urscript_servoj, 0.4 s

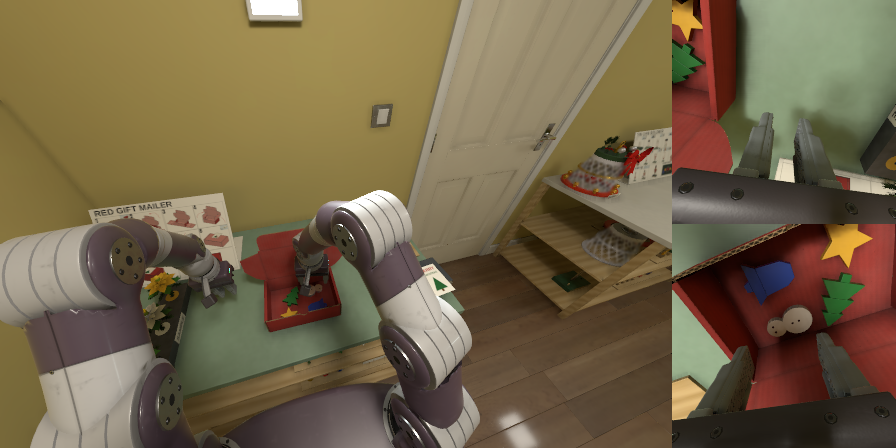R joints -22 24 12 105 -12 28 41, 461 -50 104, 21 -2 -98, 15 99 1, 65. L joints 6 22 6 112 10 32 -13, 463 208 131, 17 -8 -98, -1 100 -8, 24. Torso joints 577. Base. Camera 24 -19 721, 73 -18 -66, -24 -97 0
servoj([-0.3855, 0.4212, 0.2064, 1.8409, -0.2134, 0.4966, 0.7199]) # right
rq_move(77) # right
servoj([0.0989, 0.3789, 0.0987, 1.9495, 0.1802, 0.5600, -0.2284]) # left
rq_move(190) # left
set_torso([0.577])
set_base([0.000, 0.000, 0.0000])

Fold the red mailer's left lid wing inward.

servoj([-0.1973, 0.4569, 0.2354, 1.8631, -0.0929, 0.3985, 0.2781]) # right
servoj([0.1238, 0.5587, 0.0534, 1.6844, 0.3357, 0.6518, -0.3337]) # left
set_base([0.000, 0.000, 0.0001])
